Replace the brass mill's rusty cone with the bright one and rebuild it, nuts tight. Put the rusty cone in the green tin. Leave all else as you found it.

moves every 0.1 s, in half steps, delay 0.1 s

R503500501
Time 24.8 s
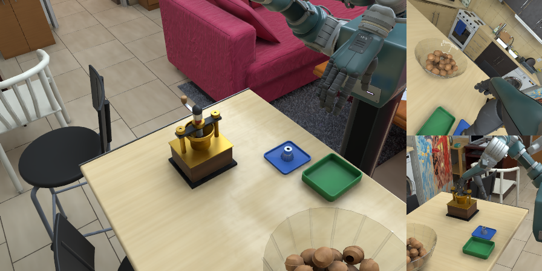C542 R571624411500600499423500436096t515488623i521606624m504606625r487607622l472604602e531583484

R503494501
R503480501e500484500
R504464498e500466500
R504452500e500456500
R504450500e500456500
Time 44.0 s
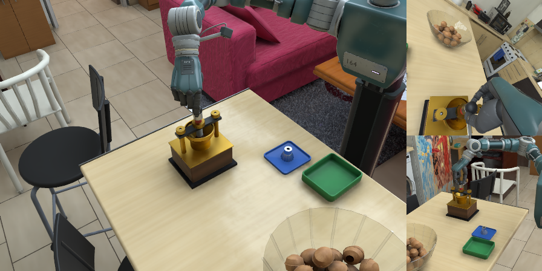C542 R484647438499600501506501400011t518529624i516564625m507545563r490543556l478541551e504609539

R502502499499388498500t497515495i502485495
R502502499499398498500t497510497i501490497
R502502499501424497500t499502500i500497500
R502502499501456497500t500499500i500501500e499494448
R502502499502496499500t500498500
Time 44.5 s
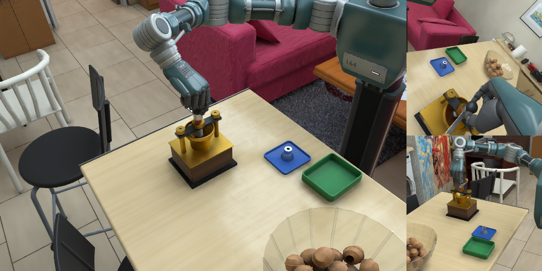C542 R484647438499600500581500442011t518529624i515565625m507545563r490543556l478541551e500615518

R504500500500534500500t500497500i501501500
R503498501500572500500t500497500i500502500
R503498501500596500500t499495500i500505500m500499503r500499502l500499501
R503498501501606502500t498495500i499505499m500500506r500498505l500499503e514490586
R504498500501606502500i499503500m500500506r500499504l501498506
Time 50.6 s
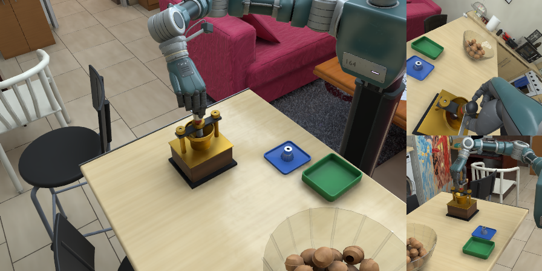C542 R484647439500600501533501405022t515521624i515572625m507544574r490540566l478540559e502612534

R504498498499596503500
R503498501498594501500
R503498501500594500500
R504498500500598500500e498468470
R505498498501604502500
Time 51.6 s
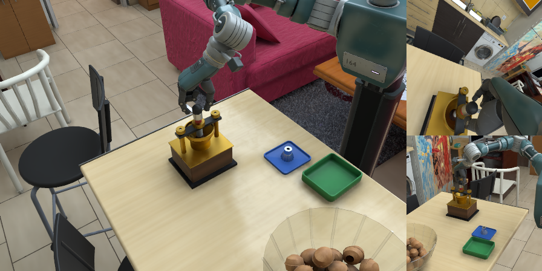C542 R485647438500600499400500494022t515521624i515572625m507544574r490540566l478540559e504597523

R506498499502610499500t500508500i500492500r500500501e532432394
R506496499503598501500t500507501i500497501m500500501r500500501e538438409
R504494500503572501500t500502500i500496500
R504498500502536499500
R503500501499496498500t501506498i501489497m500500498r500500498l501500499
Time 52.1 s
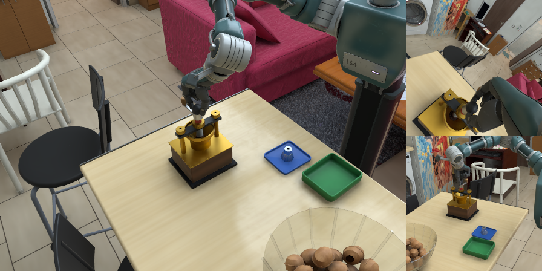C542 R485647438499600500432500574012t515529625i515567626m506544574r490540566l478540559e510585500

R504498500500456500500t502513496i502484495m500500497r500500497l501500497
R504498500500422500500t502516495i502483494m500500497r500500497
R503498501500400500500i503483495m500500497r500500497
R501498502499390498500t500515496m500500497r500500497l500500498
R502498499499388498500m500500497r500500497l500500498e491522603
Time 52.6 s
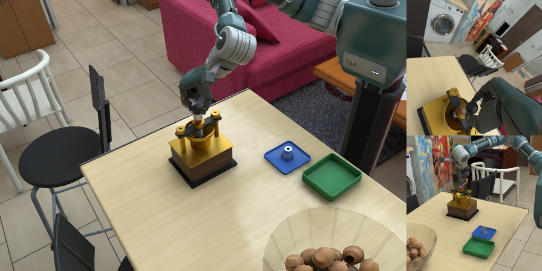C542 R485647439500600500407500537010t517529624i515564625m506544571r490540563l479540556e508586511

R502498499500388500500m500500497r500500497l500501498
R502498499500390500500
R502500499499394498500m500500497r500501497l500501498e502542582
R502500499499398498500
R502500499499404498500t499516495m500500497r500501498l500501498
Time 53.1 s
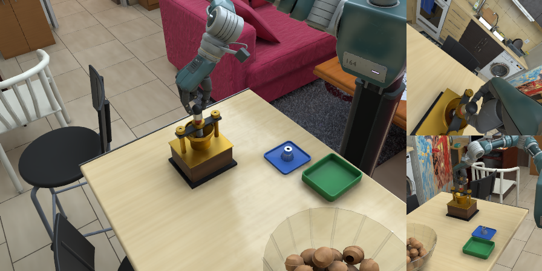C542 R485647438500600501419501442010t517529624i516564626m507544566r490540559l479541553e507594536

R502500499499408498500
R504500498498410496500
R504500498499410498500m500501499r499501499l500500499e484552488
R504500498499406498500e477570469
R504500498499398498500e476564445
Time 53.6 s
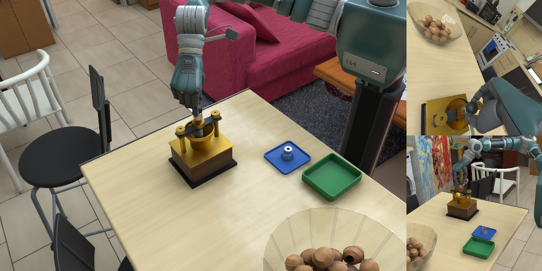C542 R484647438500600501489501401010t516529624i516564626m507544563r490541557l478542551e505605541

R504500498499392498500r500502499
R505500498498390501500
R506500499498398501500t500510498i501489497r500501500
R504498500500422500500t500503499i500498499r500499500
R504498498502456499500t500499500i500501500
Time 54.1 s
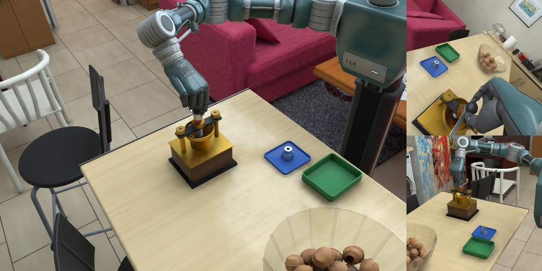C542 R484647438500600499574499432011t516529624i516564626m507545563r490543556l478542551e500615522

R504500500503496501500i500502500r500499500e500492491
R504500500501534502500t499499500i500502500e501492532
R503498501501572502500t499498500i500503500
R501500502503596501500t500494500i500507500m500499503r500499502l500499501
R503498501501606502500t500494500m500499507r500499506l500499503
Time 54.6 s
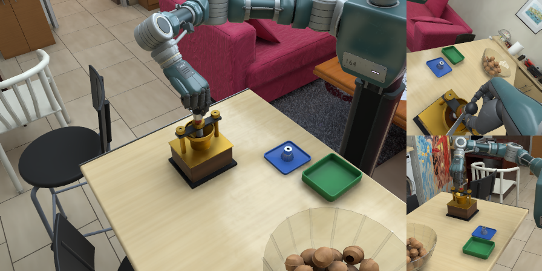C542 R484647438500600500569500427015t515526624i516567626m507545563r490542556l478542551e500614524

R503498501501606502500t500497500m500498507l501497504e517480573
R503498501499602503500m500500506l501499505
R504498500499598503500m500500504r500500502
R504500500498594501500i499500500m500500503r500500502l501499503
R504498498500594500500r500500502l501499502
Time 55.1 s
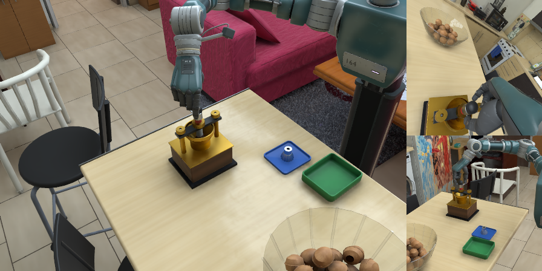C542 R484647439500600501483501402022t515521624i516573626m507543572r490541562l478539556e504610541

R502498499501596502500m500500501r500500502l500500502
R504498498501602502500r500500502e494468457
R504498500501606502500
R504498498501610502500l500500501
R504498498501614502500i500499500e495466401
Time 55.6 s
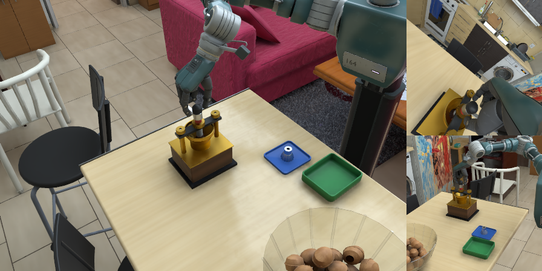C542 R485647439500600500413500452022t515521624i515573626m507543574r490541565l478539559e504603534

R504500500501614502500t500505499i501494499l501500500
R506498499503612501500t499503500i500496500e514452393
R506500499502610499500t499508500i500492500e530428397
R506494499503602501500t500508500i500496500e541422405
R504494500501578502500t500503500i500495500e538442428
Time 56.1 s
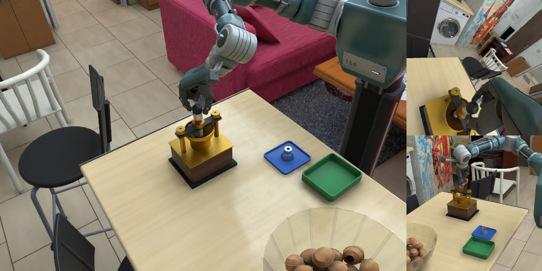C542 R485647438500600499412500548016t515525624i515568626m507543574r490541566l479539559e506591508

R504496500500544500500i500499499
R503498501500502500500t501503499i501493498
R503498501502464499500t502511497i502487496m500500497r500500497l500500498e498494521
R503498501500428500500t502517495i503482495
R503498501499404498500m500500497r500500497l501500497
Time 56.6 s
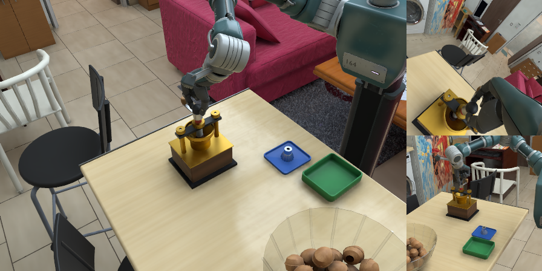C542 R485647438500600500427500569011t515529624i515565625m507543573r490541565l479539559e511583501

R503498501499392498500i502484495m500500497r500500497
R502498499500390500500t500515495m500500497l501501497
R502498499500388500500m500500497r500500497
R502498499499388498500m500500497l500500498e496542598
R502498499499392498500m500500497r500501497l500500498
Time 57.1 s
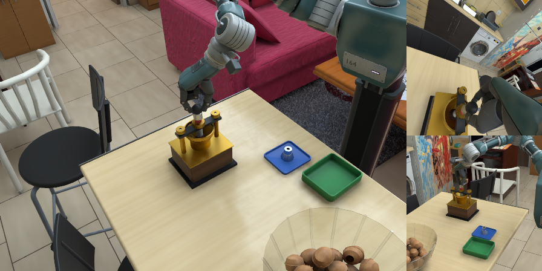C542 R485647438500600501402500481010t516529624i515564625m507543568r490541560l479540554e507588526

R502498499497398499500
R502498499497404499500t499515496m500501497r500501498l500501498e498544549
R502498499499410498500
R502500499499412498500r499501498
R504500498499412498500e485552496
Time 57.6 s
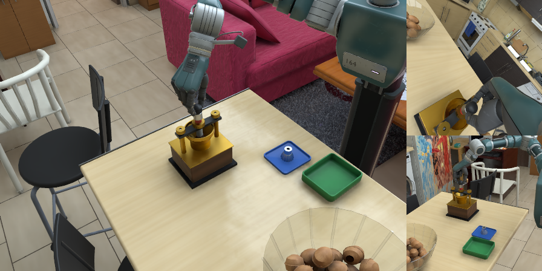C542 R485646438500600501455501411010t516529624i515564625m507544563r490542557l479540552e507599541

R504498498499408498500r499501499l500501499e478566475
R504500498499400498500
R504500498499392498500
R504498498498390501500
R505498498498394501500t499513496i502487496
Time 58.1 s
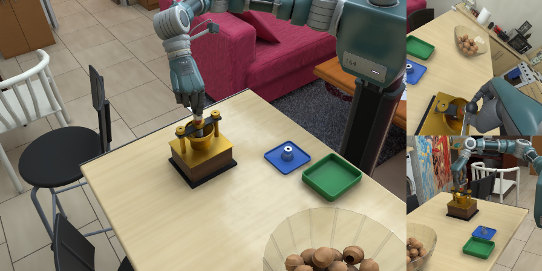C542 R484646438500600500539500408010t516529624i515564625m507544563r489543556l478541551e502611533

R505498498500416500500t500505499i501495499
R505498498502442499500t500499500i500501500
R504498500503468501500i500502500
Rt499499500i500502500
R504500500501498502500t499499500i500503500
